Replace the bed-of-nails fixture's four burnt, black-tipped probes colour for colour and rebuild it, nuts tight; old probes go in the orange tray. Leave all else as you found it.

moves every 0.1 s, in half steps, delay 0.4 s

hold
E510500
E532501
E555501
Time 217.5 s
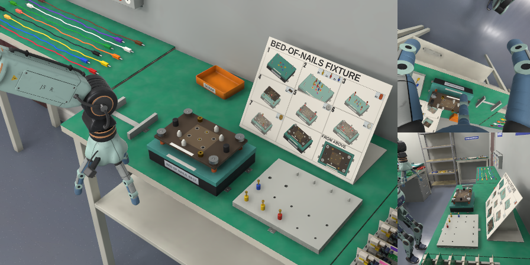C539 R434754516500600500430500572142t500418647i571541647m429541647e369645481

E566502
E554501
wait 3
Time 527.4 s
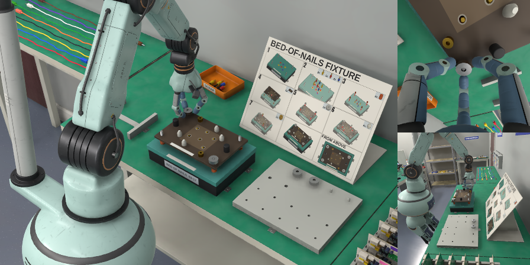C539 R474791631500600500400500493032t500476646i521512647m479512647e450662578

hold
hold
hold
Rt500504500i495497500m505497500
R500500500500502500500
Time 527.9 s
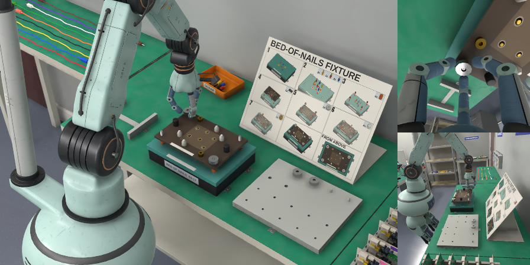C539 R474791631500600500441500419032t500476646i521512647m479512647e450662578

R500500500500504500500t500505500i495497499m505497499
R500500500500514500500t500505500i499500499m505497499
R500500500500554500500t500502499i496498498m503498498
R500500500500596500500t500506497i489494495m509494495
R500500500500616500500t500510494i484491492m514491492
R500500500500620500500t500513494i482491491m516489491
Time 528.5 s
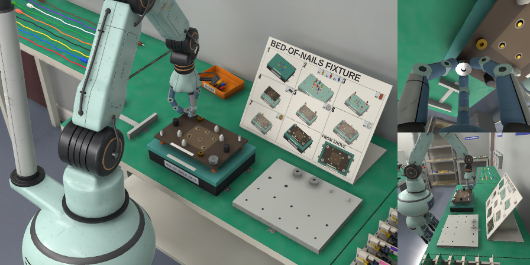C539 R474791631500600500437500422024t500480647i518510647m483510647e450662578

R500500500500622500500i483491491
R501500498500620500500
R501500498500622500500i484491492
R501498498500620500500
R500498500500620500500
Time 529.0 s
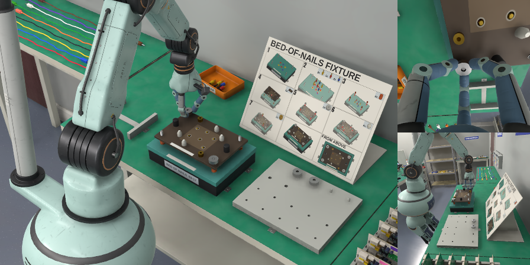C539 R474791631500600500400500501021t500481646i516509646m485510646e450662579

R500500500500620500500
R501500498500620500500
R501500498502622501500
R500500500502622501500m514488491
R500500500500620500500
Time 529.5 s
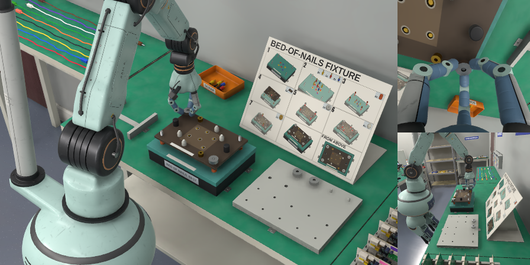C539 R474791631500600500457500591021t500481646i516509646m485510646e450662579

R498500499500620500500
R498500499500620500500
R500500500500620500500
R498500499500620500500
R498500499500622500500
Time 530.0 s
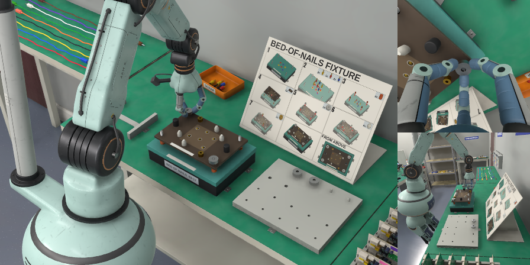C539 R474791631500600500572500570021t500481646i516509646m484510646e451662579

R500500500500622500500
R500500500500622500500
R500500500500620500500
R500500500500620500500i485490491
R500500500501620498500
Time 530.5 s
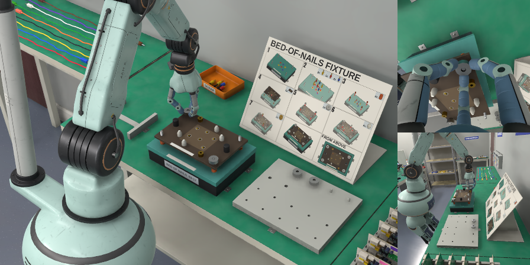C539 R474791631500600500597500476021t500481646i516509646m484509646e451662579

R500500500501622498500
R499500502500612500500
R499500502500570500500
R500498500500526500500
hold
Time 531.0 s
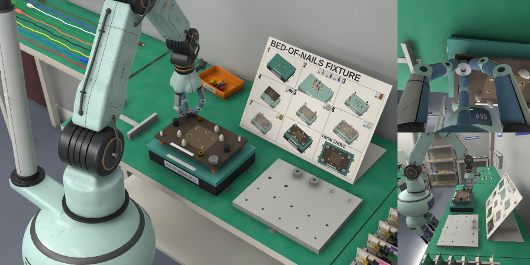C539 R474791630500600500521500402021t500481646i516509646m484509646e451662579

Rt500509496i490493495m509491495
Rt500507497i493495496m507493496
R502500501500496500500t500502499i497498499m502498499
R500500503500484500500t500499500i501500500m499501500
R500500500500444500500t500497500i502501500m498502500
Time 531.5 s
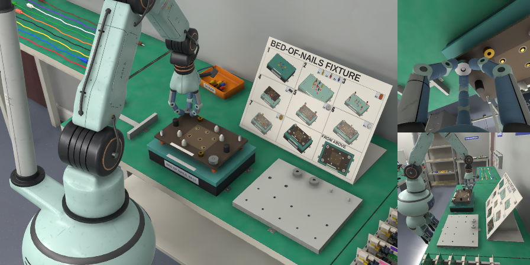C539 R474791630500600500478500402021t500481646i516509646m484509646e451662579

R500500500500402500500t500496500i503501500m498502500
R500500500500384500500
R500500500500380500500t500499500
R500500500500378500500
R500500500500378500500i501501500m498500500
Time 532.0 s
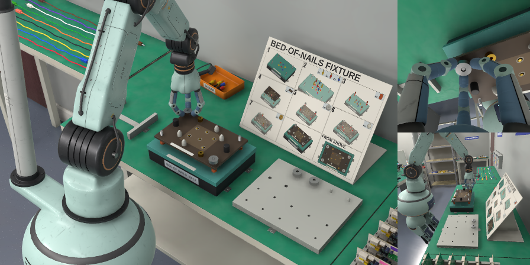C539 R474791631500600500518500402027t500478646i518511647m482511647e451662579

R500500500500378500500
R500500500500380500500t500499500i501501500
R500500500500380500500
R500500500498380499500
R500500500498380499500
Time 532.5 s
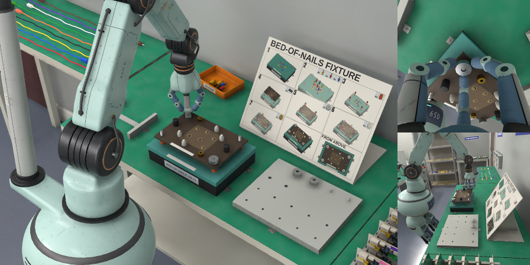C539 R474791631500600500596500474030t500477646i520512647m480512647e450662579

R500500500500380500500
R500500500499378502500
R500500500500378500500
R500500500500380500500
R500500500498380499500
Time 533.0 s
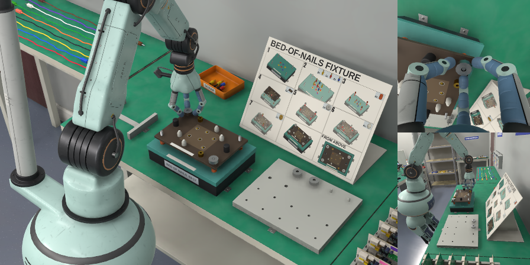C539 R474791631500600500566500575032t500476646i521512647m479512647e450662579

R500500500498378499500
R500500500500380500500
R500500500500380500500
R500500500500378500500
R500500500500380500500
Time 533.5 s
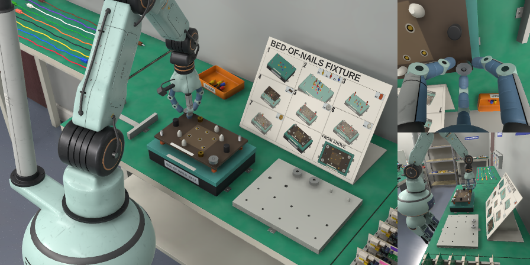C539 R474791631500600500451500587032t500476646i521512647m479512647e450662579

R500500500500380500500
R500500500498380499500
R500500500498380499500
R500500500500380500500
R500500500500388500500
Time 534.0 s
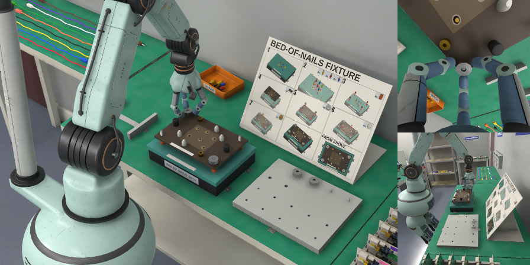C539 R474791631500600500400500504032t500476646i521512647m479512647e451662579

R500500500500430500500
hold
R500500500500496500500
hold
Rt500504500i495497500m505498500
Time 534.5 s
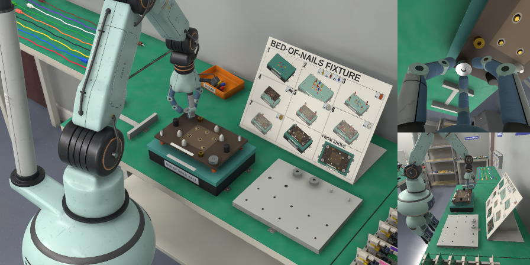C539 R474791631500600500441500419032t500476646i521512647m479512647e450662579

R500500500500502500500
Rt500504500m505498500
R500500500500504500500t500504500i495497500m505497500
R500500500500514500500t500502499i496498498m504498498
R500502500500554500500t500506497i490494495m510494495
R500502500500596500500t500511495i484491491m515491491
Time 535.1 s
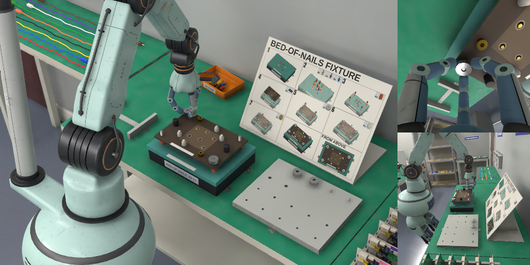C539 R474791631500600500441500419025t500479646i517510647m483510647e450662579

R500500500500616500500t500512494i482492490m516489490
R500500500501620498500m515489491
R500500500501620498500t500511495
R500500500502622501500i482494491
R500500500502622501500
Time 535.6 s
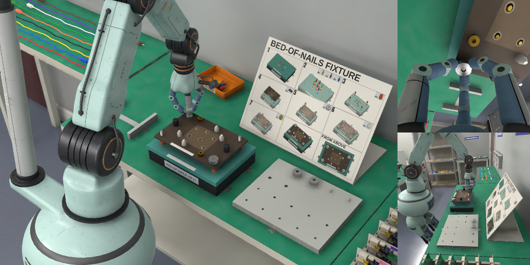C539 R474791630500600500410500457021t500481646i517508647m485510646e451662579

R500500500500622500500
R502500501500620500500
R502500501500620500500
R500500500500622500500
R500500500500622500500
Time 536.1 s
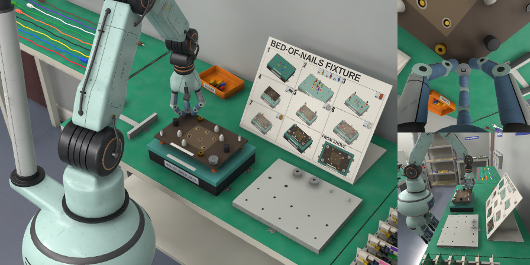C539 R474791630500600500422500563021t500481646i516508646m484510646e450662579

R501500498502620501500
R501500498502622501500
R501500498500620500500i482495491m515488491
R501500498500620500500
R501500498500622500500
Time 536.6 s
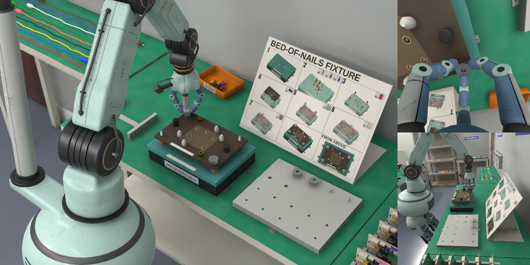C539 R474791631500600500523500597021t500481646i516508646m484510646e450662579

R501500498500620500500
R500500497500622500500
R500500497500622500500
R500500497500620500500
R498500499500620500500
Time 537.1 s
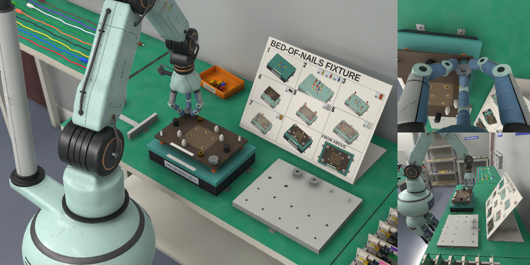C539 R474791631500600500599500511021t500481646i516508646m484509646e451662579

R498500499500620500500
R498500499500620500500
R498500499501620498500
R498500499501612498500
R498498499500570500500
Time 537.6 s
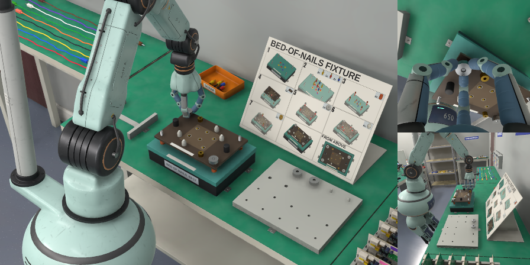C539 R474791631500600500562500421021t500481646i516509646m484509646e451663579

R500498500500526500500
Ri482496491m516489491
hold
Rt500508497i487496494m512492494
R497500500500494500500t500503499i495498498m504497498
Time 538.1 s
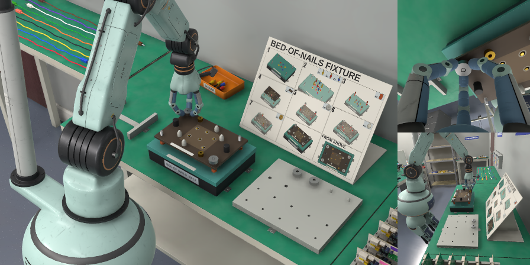C539 R474791630500600500479500402021t500481646i515509646m484509646e451662579

R498500499500482500500t500499500i501500500m499500500
R500500500500444500500t500497500i503501500m497502500
R500500500500404500500t500497500i503501500
R500500500500384500500
R500500500500380500500t500500499
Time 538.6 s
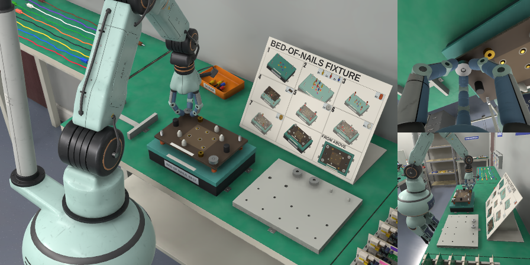C539 R474791630500600500485500401023t500480646i516509647m483509647e451662579

R500500500500378500500t500501500
R500500500498380499500t500500501i502501500m499501500
R500500500498380499500t500499501
R500500500499380502500m499501500
R500500500499382502500t500499500i501501500
